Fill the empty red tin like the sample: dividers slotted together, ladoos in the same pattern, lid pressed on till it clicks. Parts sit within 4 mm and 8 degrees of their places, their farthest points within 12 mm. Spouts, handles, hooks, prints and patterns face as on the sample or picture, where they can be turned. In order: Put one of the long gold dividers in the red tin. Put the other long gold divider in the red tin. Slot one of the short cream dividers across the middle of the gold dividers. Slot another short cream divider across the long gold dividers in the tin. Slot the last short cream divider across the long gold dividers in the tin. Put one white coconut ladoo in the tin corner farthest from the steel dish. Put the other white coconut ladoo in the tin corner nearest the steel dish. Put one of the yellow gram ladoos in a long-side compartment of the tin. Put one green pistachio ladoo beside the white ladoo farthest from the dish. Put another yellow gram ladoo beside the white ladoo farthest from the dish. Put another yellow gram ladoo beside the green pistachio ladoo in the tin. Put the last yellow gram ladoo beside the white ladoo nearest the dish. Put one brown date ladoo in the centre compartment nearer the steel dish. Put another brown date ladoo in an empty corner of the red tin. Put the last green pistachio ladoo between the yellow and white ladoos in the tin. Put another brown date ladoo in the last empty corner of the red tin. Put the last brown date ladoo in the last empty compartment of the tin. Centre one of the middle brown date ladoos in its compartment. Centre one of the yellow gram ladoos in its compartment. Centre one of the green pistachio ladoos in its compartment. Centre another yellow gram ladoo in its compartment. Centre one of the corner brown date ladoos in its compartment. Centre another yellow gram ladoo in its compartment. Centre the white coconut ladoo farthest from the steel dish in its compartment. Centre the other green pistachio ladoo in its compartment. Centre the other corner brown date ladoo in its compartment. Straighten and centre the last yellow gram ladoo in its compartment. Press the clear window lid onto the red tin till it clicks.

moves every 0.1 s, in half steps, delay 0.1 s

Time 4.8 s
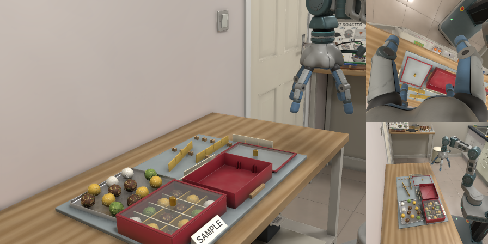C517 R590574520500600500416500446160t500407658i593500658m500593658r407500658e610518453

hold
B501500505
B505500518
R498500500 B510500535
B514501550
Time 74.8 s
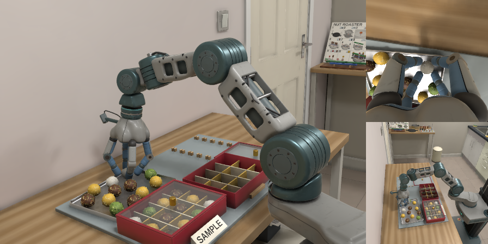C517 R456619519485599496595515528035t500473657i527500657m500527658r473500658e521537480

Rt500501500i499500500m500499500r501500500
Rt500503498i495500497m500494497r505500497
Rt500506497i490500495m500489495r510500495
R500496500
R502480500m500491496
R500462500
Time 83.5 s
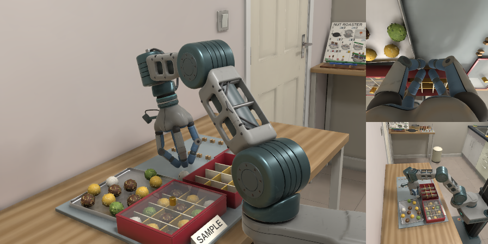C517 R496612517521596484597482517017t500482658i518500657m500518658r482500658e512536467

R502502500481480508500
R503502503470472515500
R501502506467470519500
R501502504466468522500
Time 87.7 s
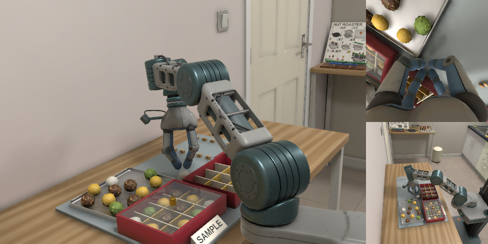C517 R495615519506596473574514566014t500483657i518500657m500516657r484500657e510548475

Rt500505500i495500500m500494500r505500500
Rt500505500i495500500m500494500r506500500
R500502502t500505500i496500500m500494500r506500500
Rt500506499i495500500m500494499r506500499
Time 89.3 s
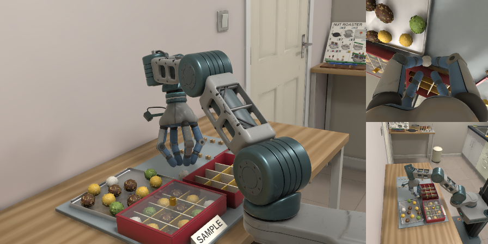C517 R496611514506594467592507538035t500473657i527500658m500527657r473500657e512543476

hold
R501512496500504502500
R504524489501508506500
R503528487501508506500
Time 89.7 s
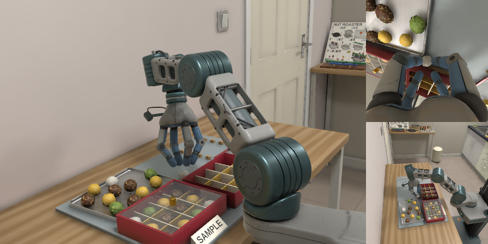C517 R496612514506594467593508537035t500473657i527500658m500527657r473500657e511544476

R503528487e492528481
R502526491500502500500e494526481
R500522492
R501512496
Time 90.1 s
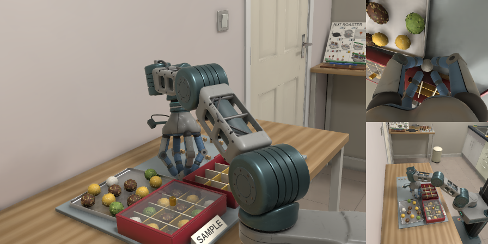C517 R496617512502594467594510533035t500473657i527500658m500527657r473500657e510550472

hold
hold
hold
Rt500505500i495500500m500495500r505500500
R500500500
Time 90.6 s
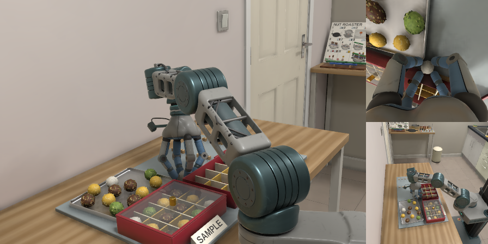C517 R496619511502594467594510533035t500473657i527500658m500527657r473500657e509552472

Rt500505500i495500500r505500500
Rt500501500i499500500m500499500r501500500
Rt500504498i494500497m500494498r505500498
Rt500507496i489500495m500490495r509500495
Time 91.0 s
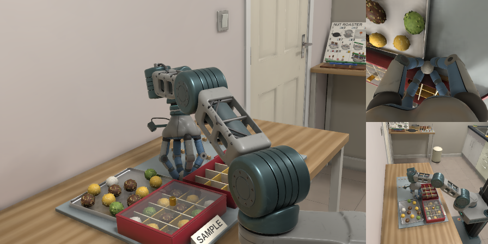C517 R496619511502594467594510533030t500476658i525500658m500525658r476500658e509551472

Rr509500496
Ri491500496
Rt500506498m500491496
hold
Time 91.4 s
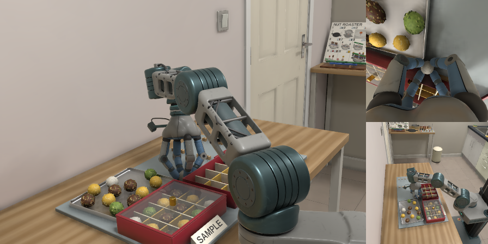C517 R496619511502594467594510533028t500477657i523500657m500524657r477500657e509552472

hold
R499492504
R500484508502500502500
R499482515513500501500
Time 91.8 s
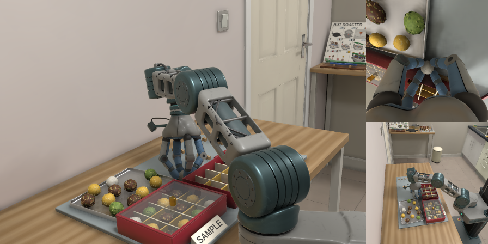C517 R496619511502594467594510533028t500477657i523500657m500524657r477500657e509551472

R498486519523500501500
R494492518529500502500e493524457
R496498519531500501500e494536452
R498498517533500501500e495540450
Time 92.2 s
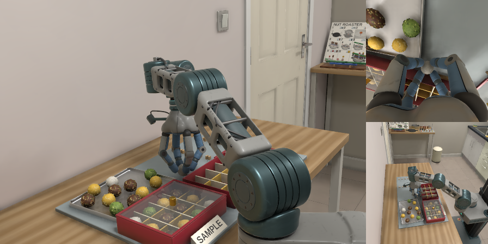C517 R496616515500598481594506534028t500477657i523500657m500524657r477500657e509552467

R498500519533500501500e498546453
R498500519533500501500e498552455
R498502517533500501500
R498500517533500501500
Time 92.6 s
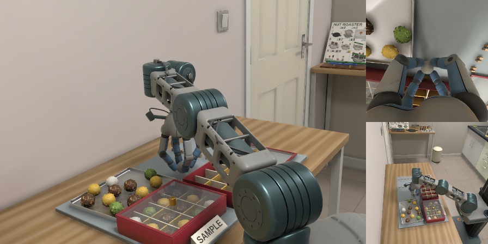C517 R495616520499600504594499535028t500477657i523500657m500524657r477500657e508562458

R498504517533500501500
R498500519533500501500
R500500518533500501500e556532418
R498502517533500501500e566522418
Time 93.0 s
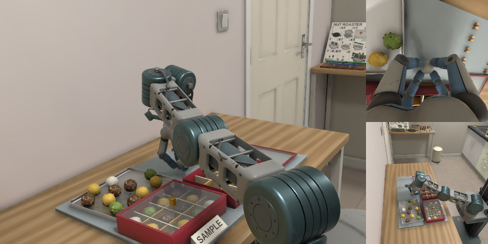C517 R495616525498596528594492534028t500477657i523500657m500524657r477500657e509574449

R495508513531500503500e554520437
R495514513521500504500e535522464
R497516505511500502500e517516482
R498510502e510506490
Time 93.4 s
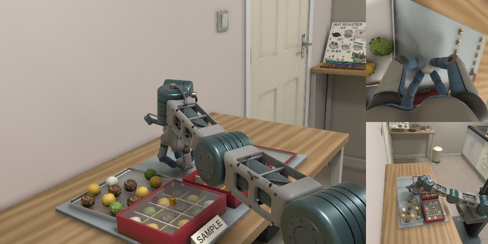C517 R494618528498589546594486531028t500477657i523500657m500524657r477500657e520578436

R498508500e508502492
R500502500502500500500
hold
hold
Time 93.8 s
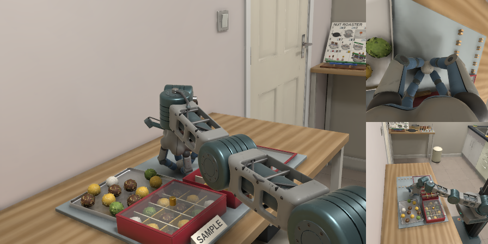C517 R494619529498587548594485531028t500477657i523500657m500524657r477500657e521579435

R500500500
Rt500504498i493500497m500493497r506500497
Rt500501499i498500499m500498499r502500499
Rt500499500i501500500m500501500r499500500
Rt500497500i503500500m500503500r497500500
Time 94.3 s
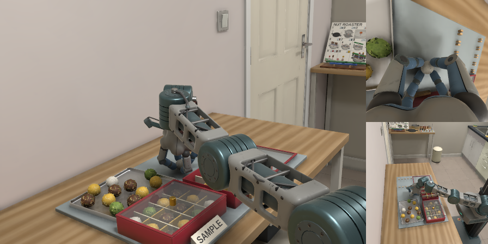C517 R494619529498587549594485531028t500477657i524500657m500524657r477500657e521579435

Rt500498500
hold
Rt500499500
R501500496
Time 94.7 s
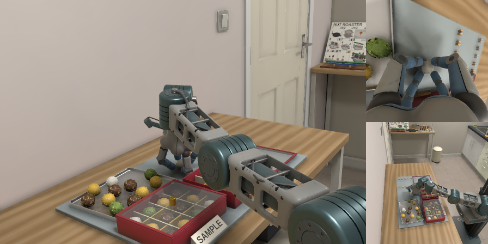C517 R494619529498587549594485531034t500474657i527500658m500527657r474500657e521579435

R500500492r499500500e508494490
R501500487e510490488
R503502487e513494485
R501500485e511490485
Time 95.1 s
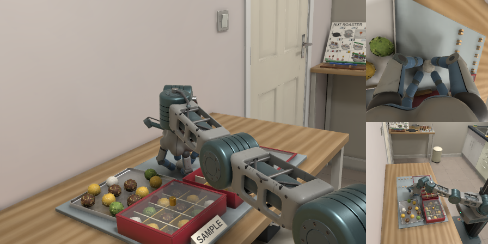C517 R494619527498587549594485531034t500473657i527500658m500527657r474500657e522578433

R501496485r499500501e508486488
R501490487e508484488
R501480487e508476488
R499464488e506460489
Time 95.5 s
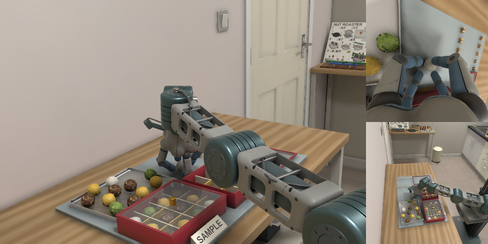C517 R494618524498587549594485531035t500473657i528500658m500527657r473500657e524575430

R501458487e504456489
R500464490e500464492
R501474494
R502484498
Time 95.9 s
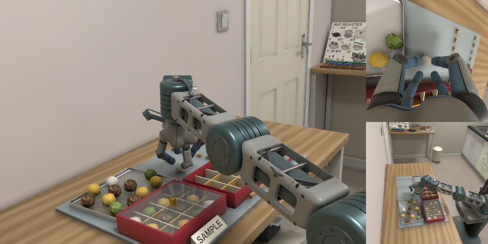C517 R494611521498587549594485531035t500473657i527500658m500527657r473500658e525567428

hold
R498500500
hold
hold
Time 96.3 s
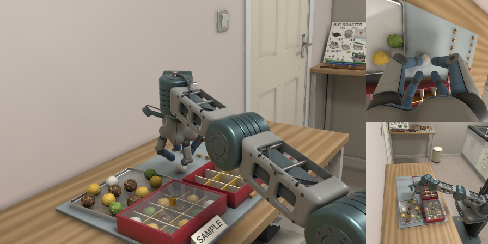C517 R494609521498587549594485531035t500473657i527500658m500527657r473500658e525566428

R499498504489504498500
R498496511479508496500
R496496517474512495500
R497494515472514496500
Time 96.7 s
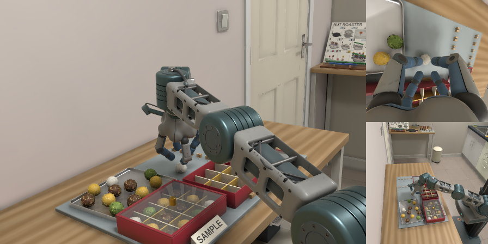C517 R494608522500591542595486529035t500473657i527500658m500527657r473500658e521562432

R497494513472514494500
R497496515472514494500
R498496517474512491500
R498494517474512491500
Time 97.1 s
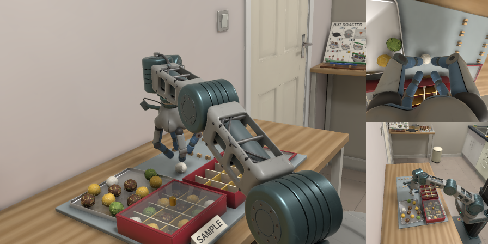C517 R493608524508597523597487522035t500473657i527500658m500527657r473500658e511551446

R497496515476512493500
R499496515480512494500
R502496508487506497500
hold
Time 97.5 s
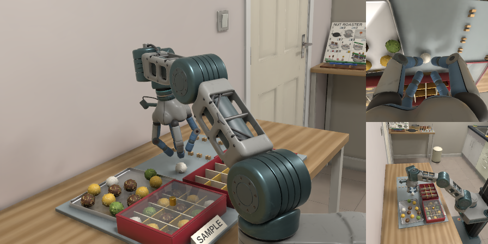C517 R493607527515599505598485516035t500473657i527500658m500527657r473500658e508541462

hold
R498500498500500500500
hold
R500500502
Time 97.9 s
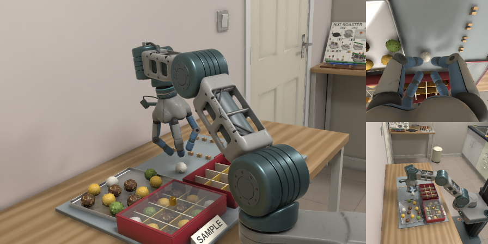C517 R493607527515599502598485515035t500473657i527500658m500527657r473500658e509540464

hold
hold
R498500500
R497500503
R493500506
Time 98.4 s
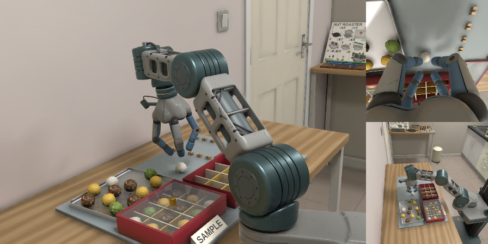C517 R493607527515599502598485515035t500473657i527500658m500527657r473500658e509540464

R490500510
R487498513e505490515
R485498514e508488517
R485498514e511488520
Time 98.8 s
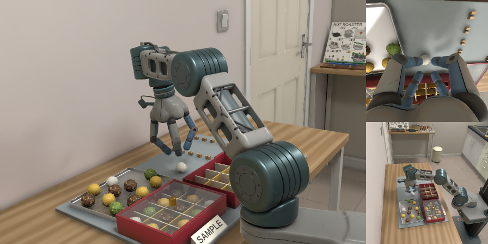C517 R491607529516599502598484515035t500473657i527500658m500527657r473500658e509539467

R485498516e515490521
R489498515e519488522
R492498512e524488524
R495498507e529488522
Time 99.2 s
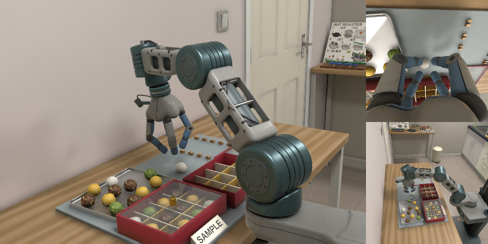C517 R488606532516599502598484515035t500473657i527500658m500527657r473500658e512537472

R499498504e533488519
R504498499e536488517
R507498494e540488514
R510498492e543488511
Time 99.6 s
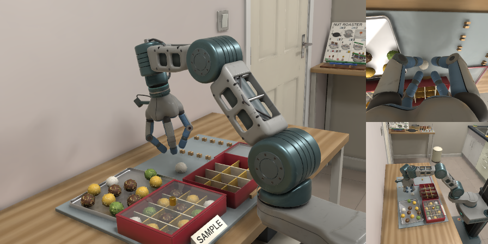C517 R488607532516599503598484515035t500473657i527500658m500527657r473500658e518535476

R514500489e543488509
R513500487e540490506
R513500485e535492503
R513498485e531494501
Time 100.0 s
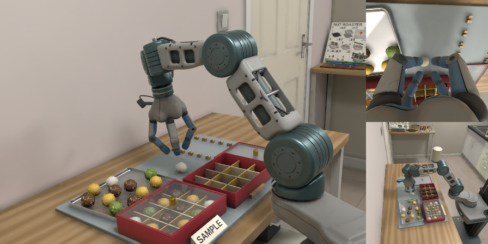C517 R491607530516599503598484515035t500473657i527500658m500527657r473500658e527532477

R512500487e525496501
R508500492e519498502
R505500495
hold
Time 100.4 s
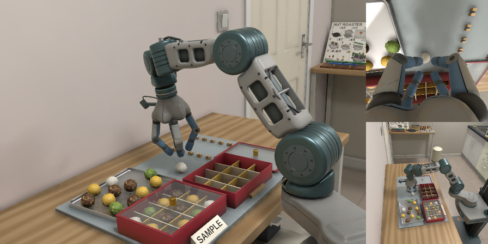C517 R493607527515599503598484515035t500473657i527500658m500527657r473500658e532531477

hold
hold
hold
R500514500
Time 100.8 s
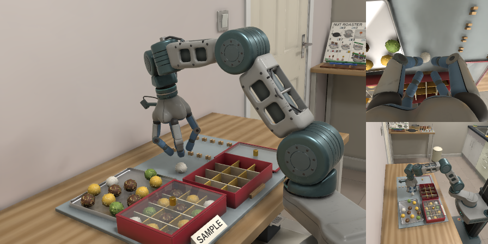C517 R493607527515599502598485515035t500473657i527500658m500527657r473500658e533531477

R500528500
R500534500
R500534500
R500532500
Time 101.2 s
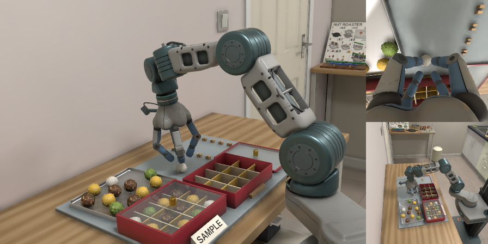C517 R493612527515599502598484515035t500473657i527500658m500527657r473500658e534532478

R500530502
R500528500
R500524500
R500516500
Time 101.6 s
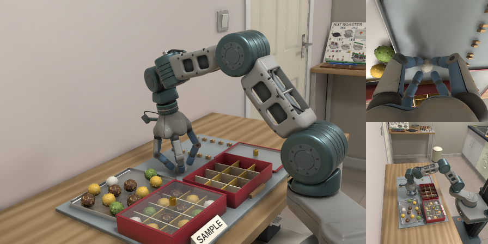C517 R493619527515599502598484515035t500473657i527500658m500527657r473500658e534533480

hold
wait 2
Rt500504500i495500500m500496500r505500500
hold
Rt500504500i495500500m500496500r506500500
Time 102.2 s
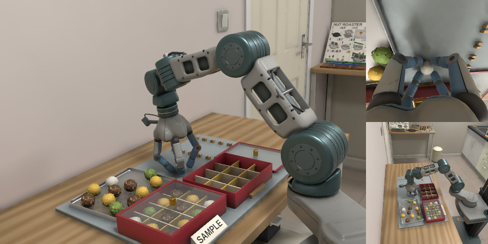C517 R493620527515599502598485515033t500474657i526500658m500526657r474500658e534533480

Rt500501499i497500498m500498499r503500498
Rt500504498i493500496m500493497r508500496
Rt500506497i490500495m500491496r510500495
hold
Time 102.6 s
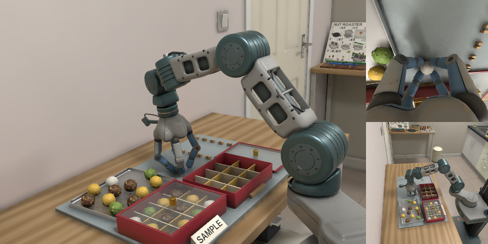C517 R493620527515599502598485515029t500476657i524500657m500524657r476500658e534533480

R500498500t500505498
R500488500
R500470500
R500456498
R500448500
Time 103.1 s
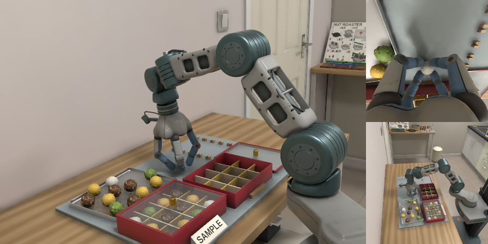C517 R493617527515599502598485515029t500476657i524500657m500524657r476500657e534533479

R508444498
R521446493
R546458486
R575480479
